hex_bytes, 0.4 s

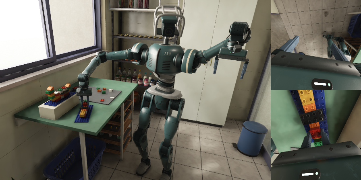R -365 617 1222, 1 100 0, -100 1 -8, 30. L 462 229 827, 0 100 0, -83 0 56, 110. Base. Camera 679, 1 37 93, 100 -4 0

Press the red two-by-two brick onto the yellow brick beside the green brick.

80F8047A87F9808801A02800800800800800800000800800800
